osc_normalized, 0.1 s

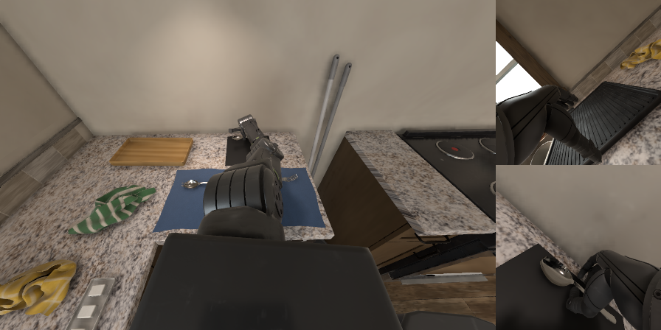R 136 -868 931, 1 -12 -99, 11 -99 12, 9, tips 15 24 90, 15 55 92, 6 37 62, -8 34 55, -18 33 50. L 418 229 1023, 53 -1 -85, -85 0 -53, 81, tips 13 10 103, 18 -89 104, 3 -90 105, -11 -90 102, -24 -88 86. Base. Head -86 46. Camera 57 -82 1513, 5 -69 -72, -100 -7 0

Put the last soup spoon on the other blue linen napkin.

[0.000, 0.001, -0.004, 0.000, 0.000, 0.000, 0.76, 0.000, 0.000, 0.000, 0.000, 0.000, 0.000, 0.000, 0.000, 0.000, 0.000, 0.000, 0.000, 0.000, 0.000, 0.000, 0.000, 0.000, 0.000, 0.000, 0.000, 0.000, -1.00, 0.000, 0.000, 0.000, 0.000, 0.000, 0.000, 0.000, 0.000, 0.000, 0.000, 0.000, 0.000, 0.000, 0.000, 0.000, 0.000, 0.000, 0.000, 0.000, 0.000]
